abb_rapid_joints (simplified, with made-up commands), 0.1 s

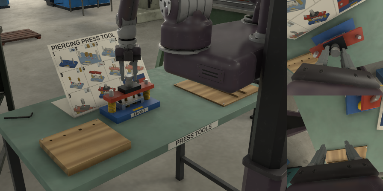R joints -8 49 8 132 -2 -9 102, 324 -153 129, 0 1 -100, 100 -4 0, 60. L joints -20 41 46 63 0 31 163, 466 38 121, 0 0 -100, -60 -80 0, 38. Torso joints 888. Base. Camera -466 813 594, 67 -61 -42, -68 -73 -2
T_ROB_R: MoveAbsJ [-7.6,48.9,8.3,131.9,-2.2,-9.5,102.2], v10, fine, tool0;
T_ROB_R: g_MoveTo 60.0;
T_ROB_L: MoveAbsJ [-20.4,40.6,45.7,63.2,0.3,30.5,162.9], v10, fine, tool0;
T_ROB_L: g_MoveTo 38.2;
Set_torso [887.5];
Set_base [0.0,0.0,0.0];

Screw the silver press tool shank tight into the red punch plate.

T_ROB_L: MoveAbsJ [-20.4,40.4,45.8,63.3,0.3,30.5,163.0], v10, fine, tool0;
T_ROB_L: g_MoveTo 0.2;
Set_base [0.1,0.0,0.0];
